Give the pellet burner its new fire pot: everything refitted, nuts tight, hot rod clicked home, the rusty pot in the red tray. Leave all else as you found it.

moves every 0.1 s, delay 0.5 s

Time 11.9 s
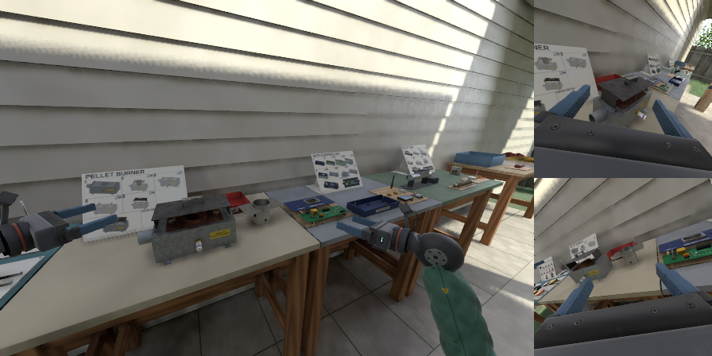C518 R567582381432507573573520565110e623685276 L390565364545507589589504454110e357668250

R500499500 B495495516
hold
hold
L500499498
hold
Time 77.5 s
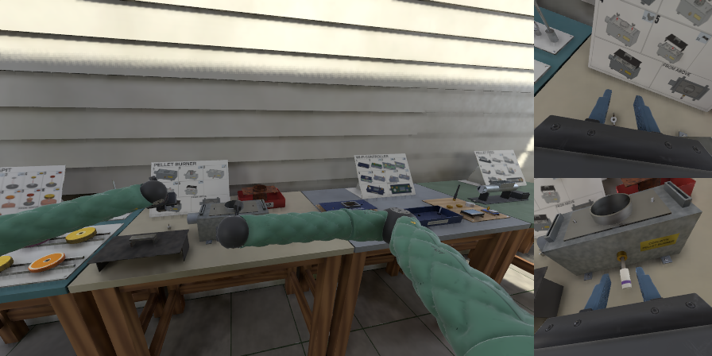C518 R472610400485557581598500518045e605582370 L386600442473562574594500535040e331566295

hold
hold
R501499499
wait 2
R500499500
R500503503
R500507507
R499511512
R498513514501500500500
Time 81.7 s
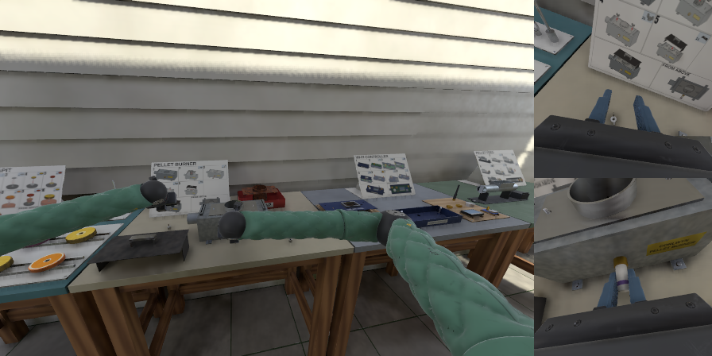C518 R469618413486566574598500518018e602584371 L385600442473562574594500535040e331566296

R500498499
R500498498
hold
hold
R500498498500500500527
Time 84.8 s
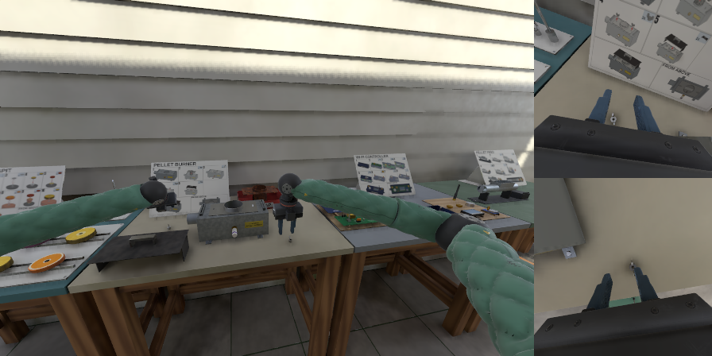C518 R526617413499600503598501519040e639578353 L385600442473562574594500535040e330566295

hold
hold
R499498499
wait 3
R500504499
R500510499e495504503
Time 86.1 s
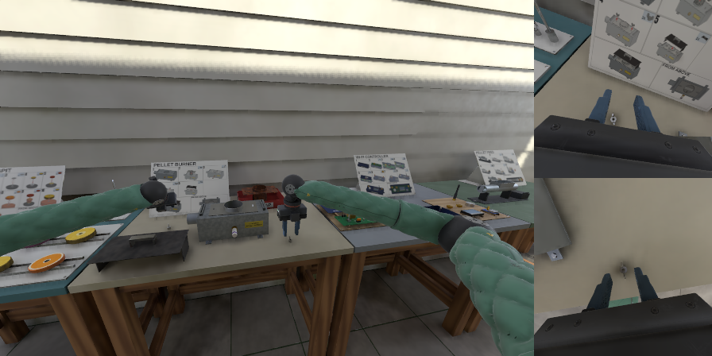C518 R528620413500600500598500519040e639579353 L385600442473562574594500535040e330566295

hold
R500498499500500500460
hold
hold
hold
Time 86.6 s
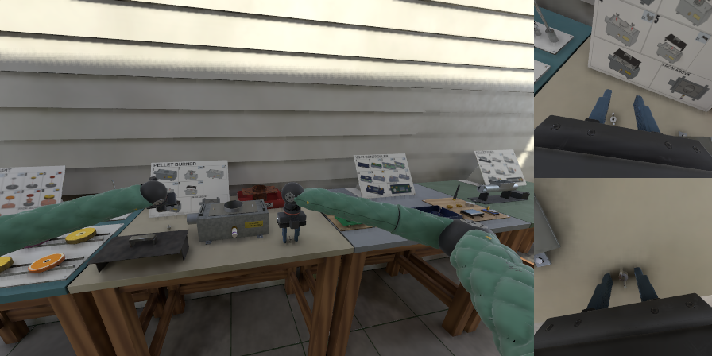C518 R528627413500600500598500519040e639581353 L385601442473562574594500535040e330566295

hold
hold
hold
hold
R500492499
R500484499
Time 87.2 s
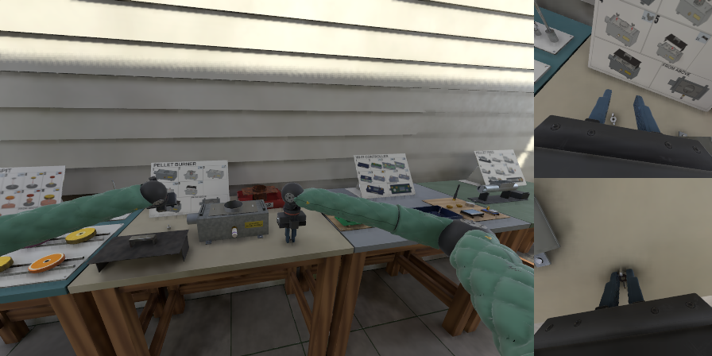C518 R528627413500600500598500519014e639581353 L385601442473562574594500535040e330566295

R496471502501497500500
R491461505500493500500
R482456510500486499500
R473455516500480500500
R468457519500475500500
R467460521500470500500
R464463522501466500500e454478522 Le503503506
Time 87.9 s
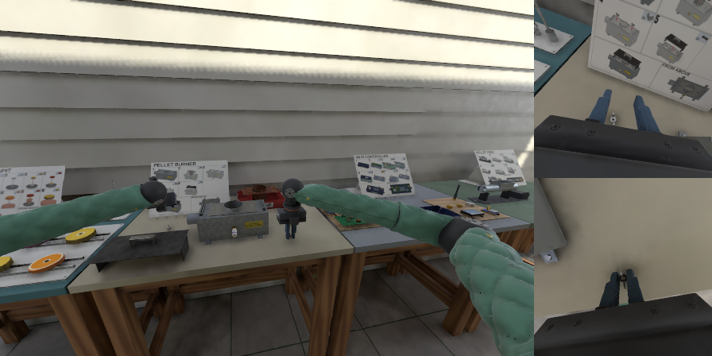C518 R526618413500600501597500522014e637577355 L385600442473562574594500535040e330566295

R463468522501465500500e455468519
R461474524501464500500e450471519
R461482525501464500500e449485517
R461496525500467500500
R467509522500474500500
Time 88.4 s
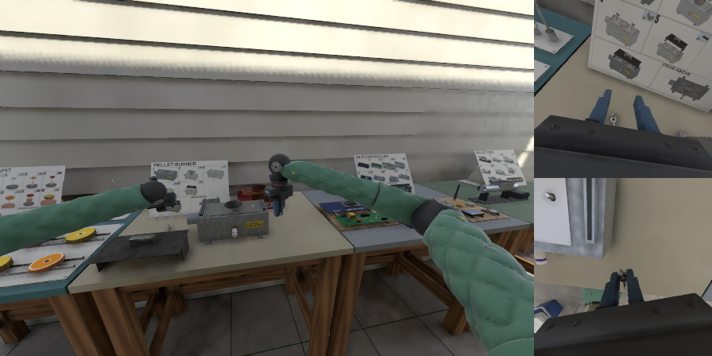C518 R511596423500600500578500563014e618566365 L385601442473562574594500535040e331566295

R480513513501485501500
R494513504501494501500
R502508500
hold
hold
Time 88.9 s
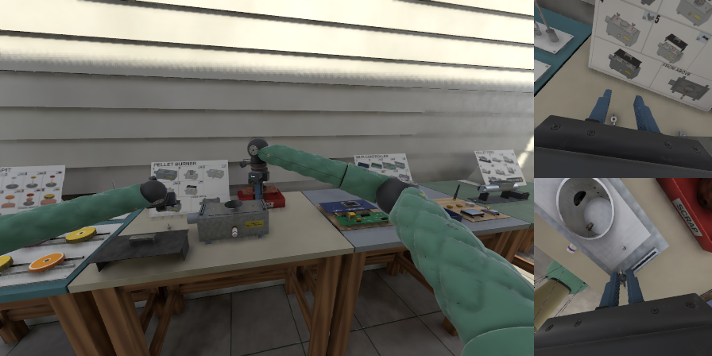C518 R490588437501600499525501597014e595557373 L385600442473562574594500535040e331566295

hold
hold
hold
R503499499
hold
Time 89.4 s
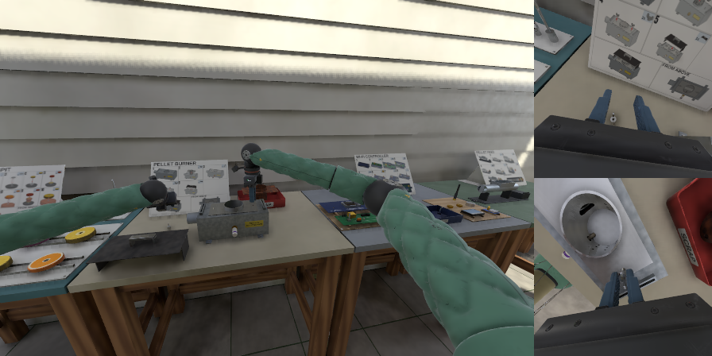C518 R486592439500600500515500599014e593559374 L386600441473562574594500535040e331566295

hold
R502498499
hold
hold
R500503499
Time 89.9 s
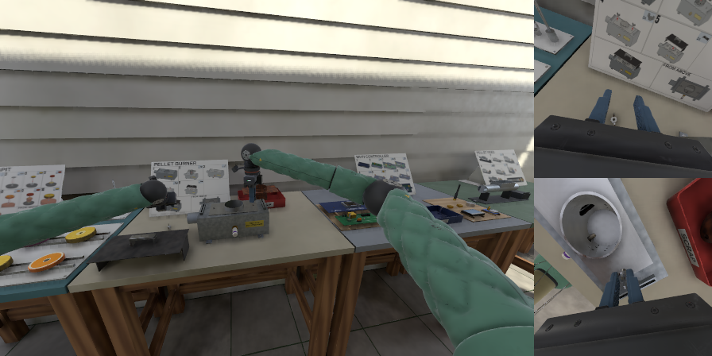C518 R487593439500600500516500599014e594559373 L386600441473562574594500535040e331566295

R500507500
R501508500
R501506499
R501505498
R501503499500503500500
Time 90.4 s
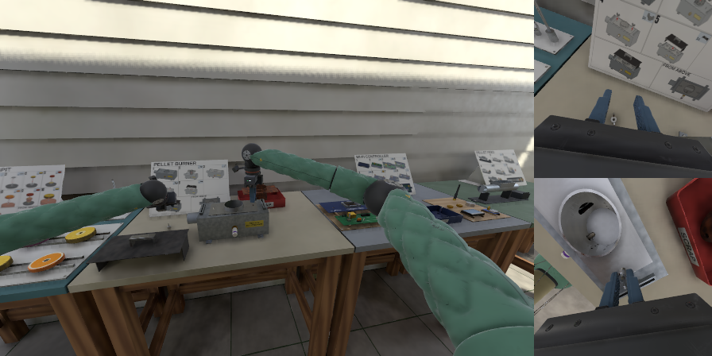C518 R487593439500600500516500599014e594559374 L386600441473562574594500535040e331566295

R501501499500520500500
R501500499500537501500
R501500499500545501500
R501500499500547500500
R501500499500547500500
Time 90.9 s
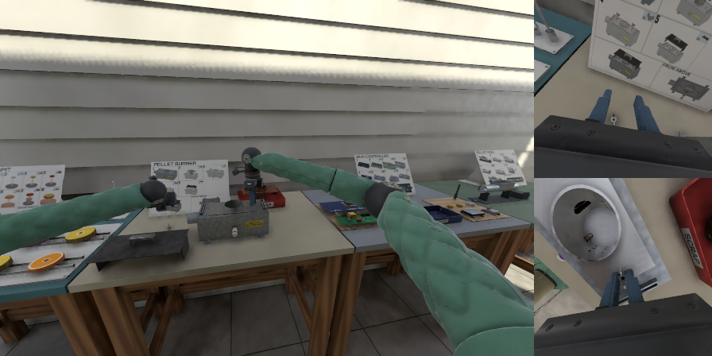C518 R487597439500600500516500599014e594561374 L386600441473562574594500535040e331566295

R501500499500546500500
R501499499500546500500
R501499499500547501500
R501499499500546501500
R501499499500546500500
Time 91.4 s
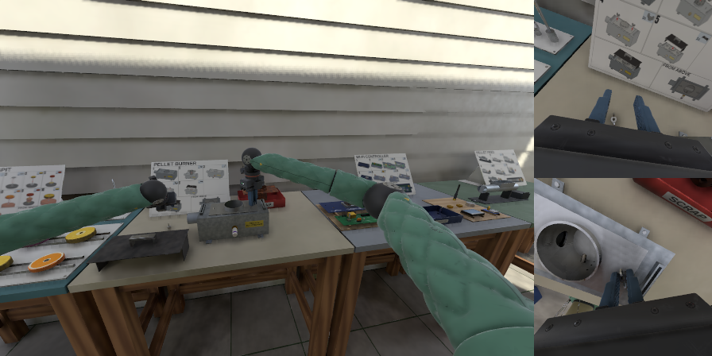C518 R487597440500600500577500564014e594562374 L386600441473562574594500535040e331566295

R501499499500546500500
R501499499500544501500e493501502
R501498499500527500500
R501496499500510500500
R501495499
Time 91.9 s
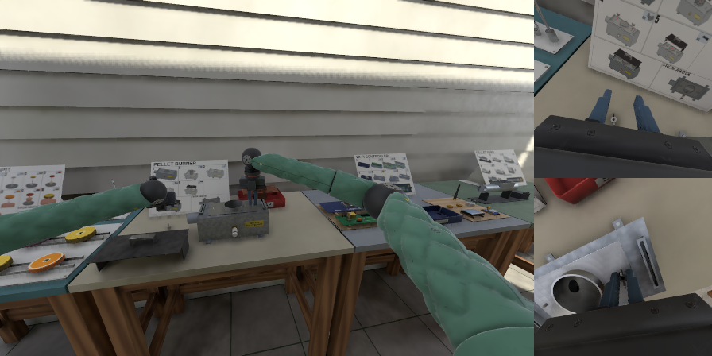C518 R487597440500600500598500483014e594562374 L386600441473562574594500535040e331566295

R501494499
hold
hold
R501498498
hold
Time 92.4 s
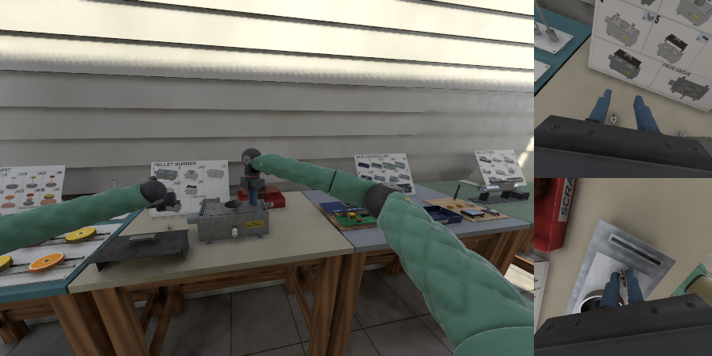C518 R487598440500600500578500437014e594562374 L386600441473562574594500535040e331566295

R501498498500500500500
hold
R501498499
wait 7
R501499499500500500526
hold
hold
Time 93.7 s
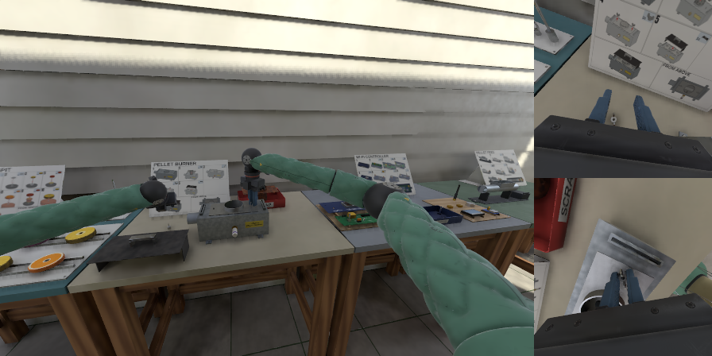C518 R487598440500600500578500437014e594562374 L386600441473562574594500535040e331566295

hold
R502498499
R504493497
R506489496
R511491502500496500500
R517495508500493500500
R520498505500491500500
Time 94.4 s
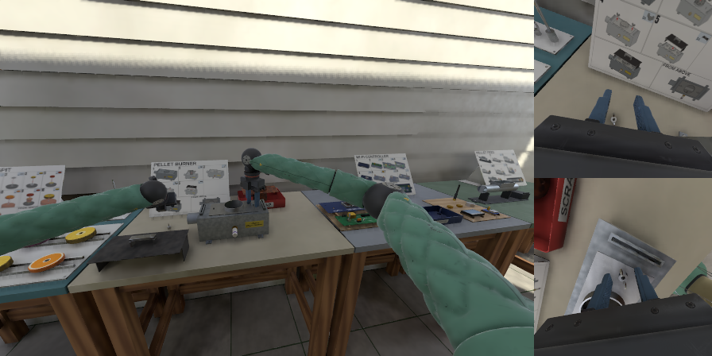C518 R487598440500600500578500437040e594562374 L386600441473562574594500535040e331566295

R520499499500491501500
R515498491500491501500
R509498484500491500500
R501498481500491500500
R494499481500491500500
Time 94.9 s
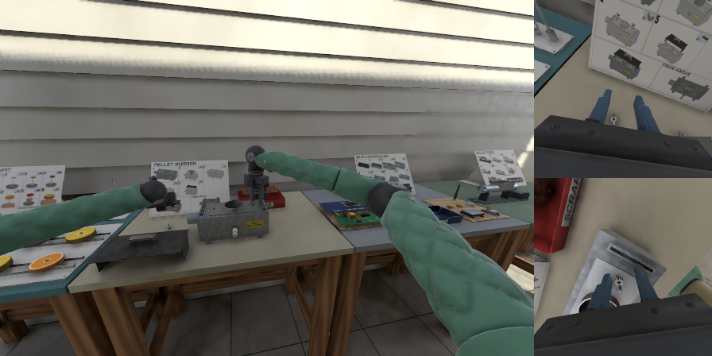C518 R493595441501600500583500444040e598561372 L386600441473562574594500535040e331566295

R488499485500491500500
R485499490500491500500
R484498499500490500500
R486499508500490500500
R491499515500491500500
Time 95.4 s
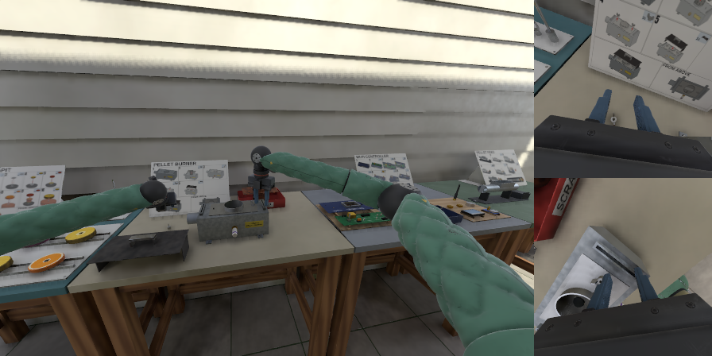C518 R496595434500600500591500459040e604561371 L385600441473562574594500535040e330566295

R497498520500491500500
R505498522500491500500
R511499521500491501500
R516499514501491501500
R518498506501491500500
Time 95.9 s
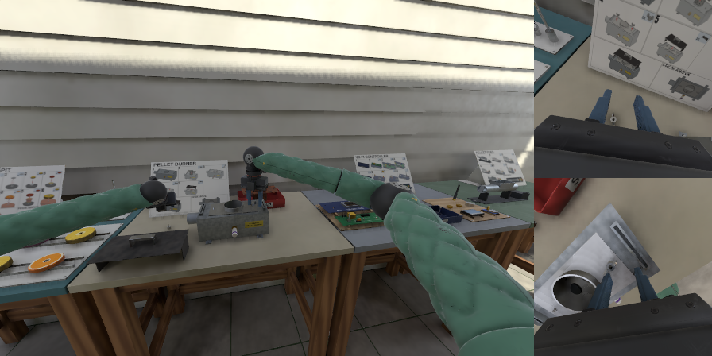C518 R488595436500600500597500475039e597561373 L385600441473562574594500535040e331566295

R518498497501491500500
R515498489500491500500
R510498483500491500500
R503498480500491500500
R496499481500491500500
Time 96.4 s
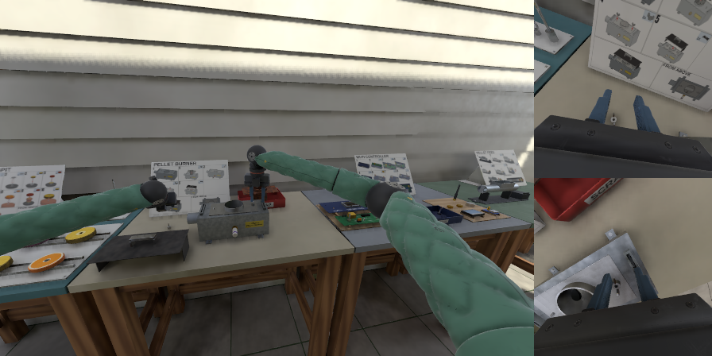C518 R494595444500600500600500493040e597561373 L386600441473562574594500535040e331566295

R490499485500491500500
R486499493500491500500
R483499501499491500500
R484499509499491500500
R487499516500491500500
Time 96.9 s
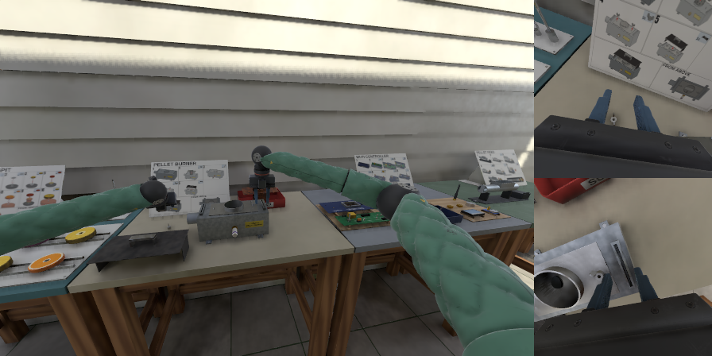C518 R496595437500600501600500510040e603562371 L385600441473562574594500535040e330566295

R495498521501491500500
R501498522501491500500
R508498518500491500500
R514499512500491501500
R518499504501491501500
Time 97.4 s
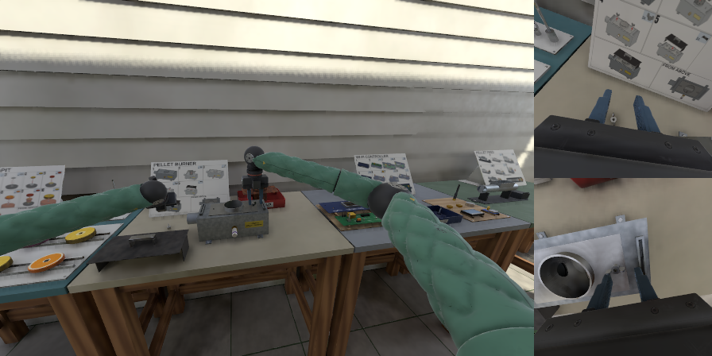C518 R489595439500600500596500526040e595561373 L385600441473562574594500535040e331566295

R519498496501491500500
R516498488500491500500
R511498482500491500500
R505499480500491500500
R496499481500491500500
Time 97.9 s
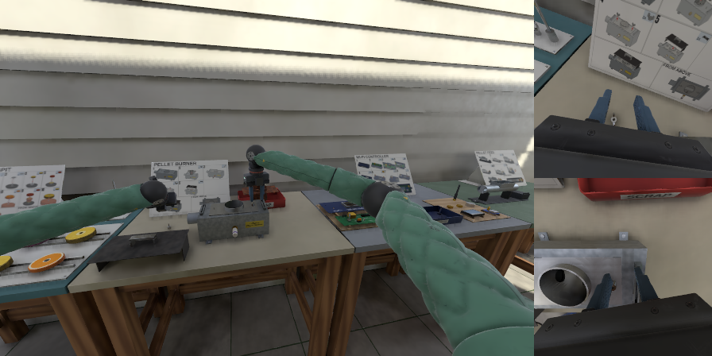C518 R493595447500600500590500543040e595561373 L386600441473562574594500535040e331566295

R489499487500491500500
R484499494500490500500
R481499502499490500500
R481499509499491500500
R484498516500491500500
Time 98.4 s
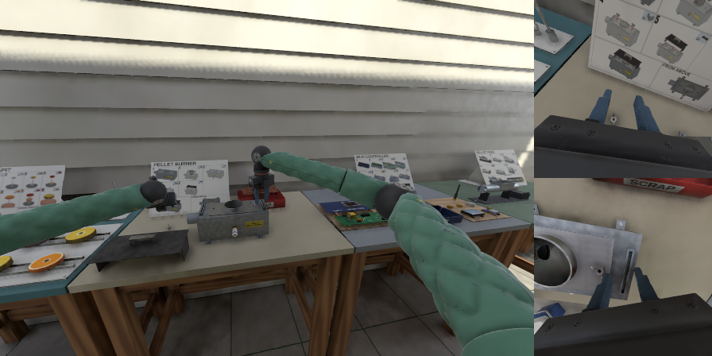C518 R496595440500600501582500557039e601562372 L385600441473562574594500535040e330566295

R490498519501491500500
R499498518501491500500
R507499515500491500500
R515498510500491501500 L502499498498500499500
R519498504501491501500 L502503498494499498500
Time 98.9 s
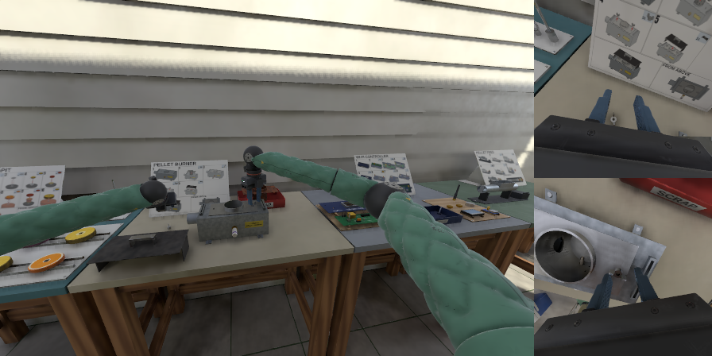C518 R487595443500600500570500571040e592561374 L385600441473562574594500535040e331566295

R520499496501491500500 L502508497488496495500
R517499488500491500500 L503513496483494492500
R513499484500491500500 L502516494477493490500
R505498482500491500500 L503517493474493488500
R495498484500491500500 L503517492474492486500
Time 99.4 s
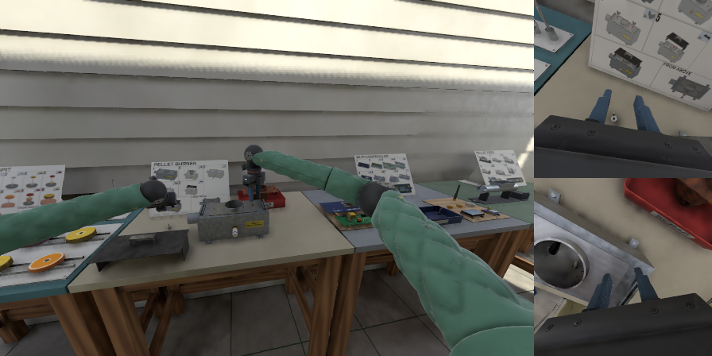C518 R491595449500600500557500582040e592561374 L386601441473565571593500536040e332566296

R487499487500491500500 L503518492473492486500
R481499495499491500500 L504515493476493487500
R480499503499491500500 L504513493480494488500e524507527
R486502499500494500500 L503509494485495491500
R494506490 L502504497491497495500
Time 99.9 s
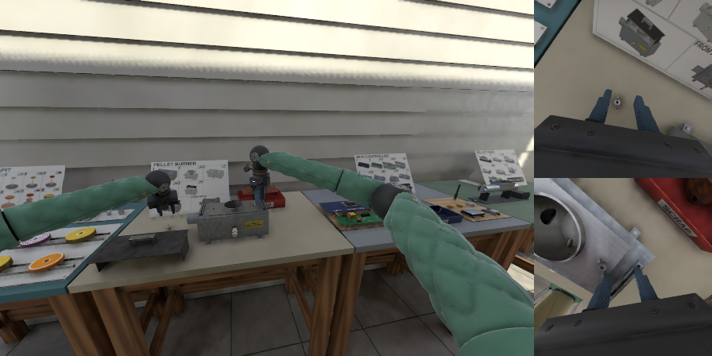C518 R494596442500600501543499590039e598561372 L386611438482592534588499548040e338565305

R502505490 L502501497496499498500
L502498498
L501498499500500500500
hold
hold
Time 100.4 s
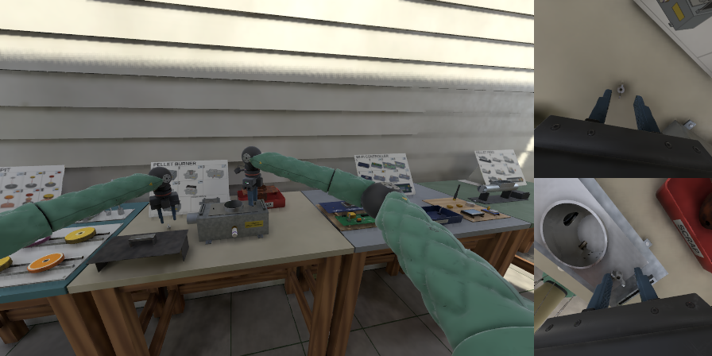C518 R487597440500600500531500595040e593562373 L388618436499600501583500556040e347567314

hold
hold
R500498499
L501498500
hold
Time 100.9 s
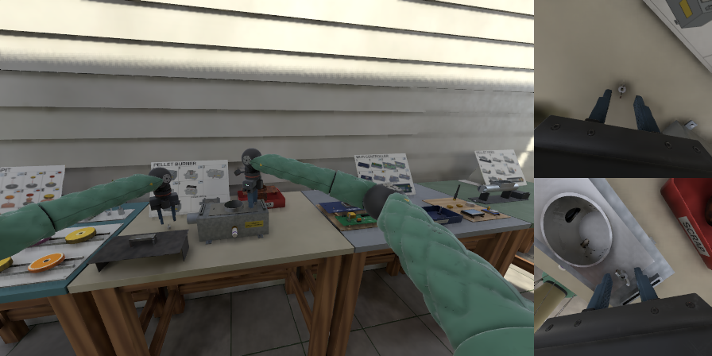C518 R487598439500600500531500595040e594562373 L388618436500600500583500556040e347568314

hold
hold
R502500499
R503500499500500500460
hold
hold
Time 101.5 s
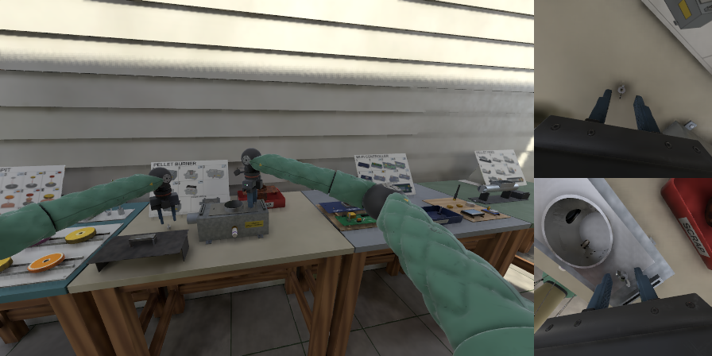C518 R486598439500600500531500595040e594562373 L388618436500600500583500556040e347568315

hold
hold
hold
R501499499500504500500
R501499499500522500500
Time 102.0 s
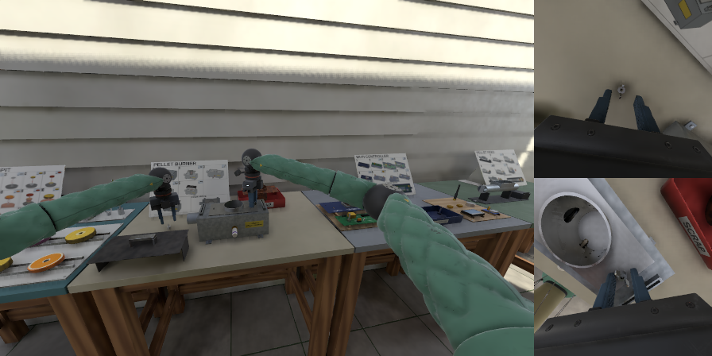C518 R487598439500600500531500595013e594563373 L388618436500600500583500556040e347568315

R501499499500540500500
R501499499500542500500e492502502
R501499499501535500500
R501499499501531500500
R501499499500530500500
R501499499500530500500
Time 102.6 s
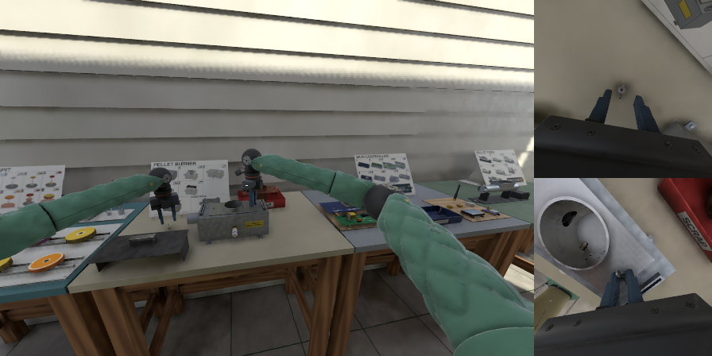C518 R487598439500600500551500586013e594563373 L388618436500600500583500556040e347568315

R501499499500529500500
R501499499500524501500
R501499499501516501500
R502499499501512500500
R501499499500512500500
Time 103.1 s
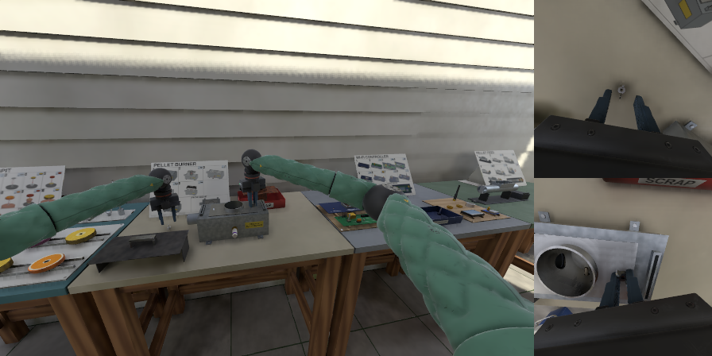C518 R487599439500600500592500539013e594563373 L388619436500600500583500556040e347568315

R501499499500512500500
R501499499500512500500
R501499499500512500500
R501499499500512500500
R501499499500499500500
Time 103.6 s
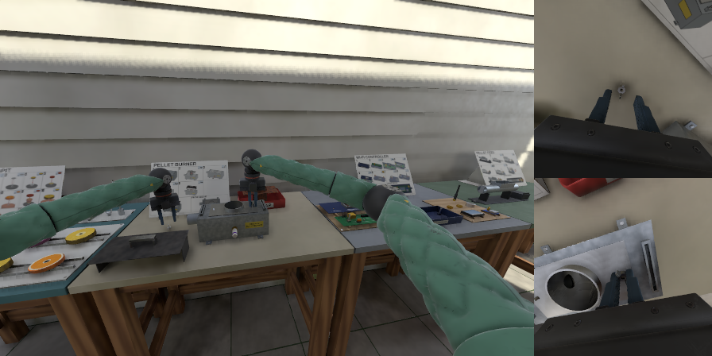C518 R487599439500600500600500508013e594563373 L388619436500600500583500556040e347568315

hold
hold
hold
hold
L501503498
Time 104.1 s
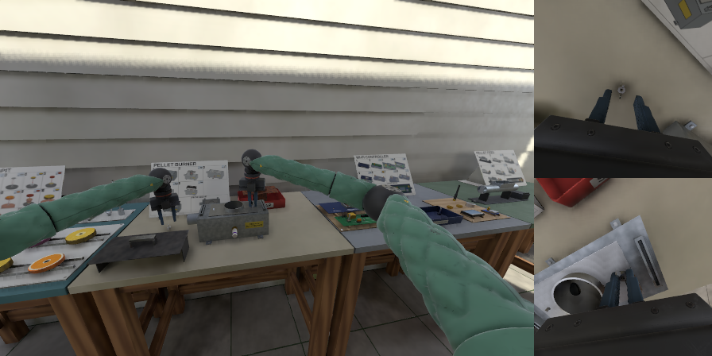C518 R487599439500600500600500492013e594563373 L388619436500600500583500556040e347568315

L500509498
L499514498
L499516498
L500513498
L501507498
L501501499
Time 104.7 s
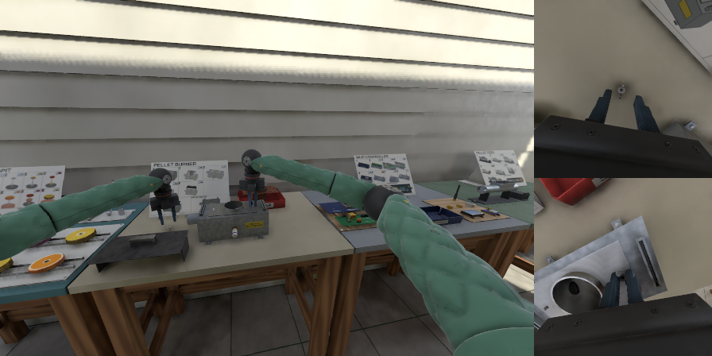C518 R487599439500600500600500497013e594564373 L387620436500600500583500556040e347569314

hold
L501498499500500500460
L501498499
hold
hold
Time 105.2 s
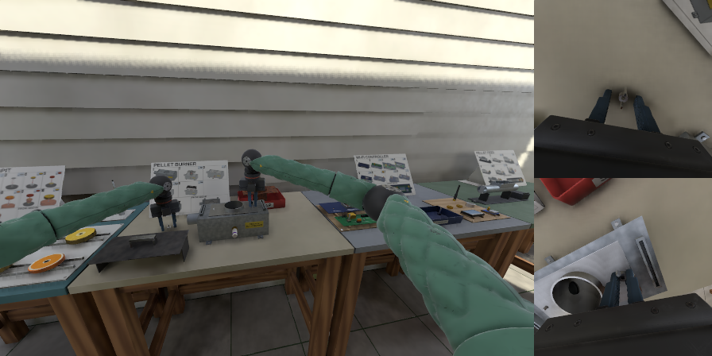C518 R487599439500600500600500497013e594563373 L387627435500600500583500556040e347572314

hold
hold
hold
hold
R501499499500501500527
hold
